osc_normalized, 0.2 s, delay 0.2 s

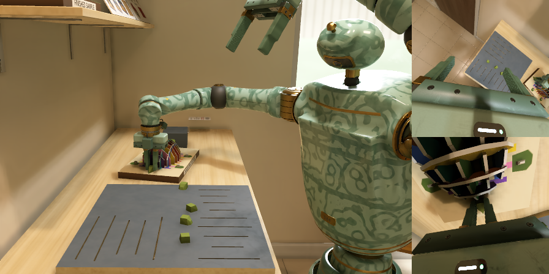R 539 -479 39, -1 0 -100, -81 59 1, 17. L 522 107 473, 53 0 -85, 0 -100 0, 110. Base. Camera 916 751 490, -42 -87 -26, -90 43 2

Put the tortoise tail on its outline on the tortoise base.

[-0.004, -0.001, 0.001, 0.001, -0.004, 0.000, 0.33, 0.000, 0.000, 0.000, 0.000, 0.000, 0.000, -1.00, 0.000, 0.000, 0.000]
